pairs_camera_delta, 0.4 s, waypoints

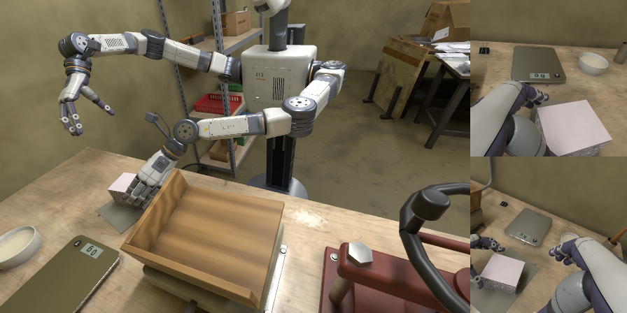R -419 -107 640, 39 80 46, -38 59 -71, 96, tips 15 -12 123, 21 106 124, 4 106 125, -13 107 122, -28 104 102. L -291 82 648, -61 49 62, 25 -62 75, 96, tips 15 12 123, 21 -104 125, 3 -107 125, -13 -107 122, -28 -105 102. Base. Camera 519, -8 -79 -61

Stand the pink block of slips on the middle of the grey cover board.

R: position x=+0 y=+0 z=+0 rotation rx=+0.1 ry=-0.1 rz=+0.1 thumb thumb_x=+0 thumb_y=+0 thumb_z=+0 index index_x=+0 index_y=+0 index_z=+0 middle middle_x=+0 middle_y=+0 middle_z=+0 ring ring_x=+0 ring_y=+0 ring_z=+0 little little_x=+0 little_y=+1 little_z=+0 | L: position x=+25 y=-48 z=-48 rotation rx=+0.0 ry=+0.1 rz=+0.0 thumb thumb_x=+0 thumb_y=+1 thumb_z=+0 index index_x=+0 index_y=-2 index_z=-1 middle middle_x=+0 middle_y=-1 middle_z=+0 ring ring_x=+0 ring_y=+0 ring_z=+0 little little_x=+0 little_y=+0 little_z=+0 | base forward=+0 left=+0 turn_left=+0.0
